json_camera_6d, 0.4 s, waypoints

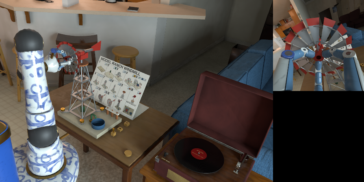R -365 -172 1377, 56 -35 75, 42 90 11, 22, tips 0 -19 132, 17 9 132, -16 9 132. Base. Camera 1009, 8 -86 -51
{"arm": {"position": [-0.365, -0.172, 1.377], "rotation": [0.714, -0.257, -0.652, 0.424, 0.899, 0.109], "gripper": 0.022, "thumb": [0.000, -0.019, 0.132], "index": [0.017, 0.009, 0.132], "middle": [-0.016, 0.009, 0.132]}, "base": [0.000, 0.000, 0.000]}

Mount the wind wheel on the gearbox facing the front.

{"arm": {"position": [-0.365, -0.176, 1.382], "rotation": [0.710, -0.254, -0.656, 0.421, 0.901, 0.106], "gripper": 0.007, "thumb": [0.000, -0.013, 0.128], "index": [0.007, 0.004, 0.126], "middle": [-0.006, 0.004, 0.125]}, "base": [0.000, 0.000, 0.000]}
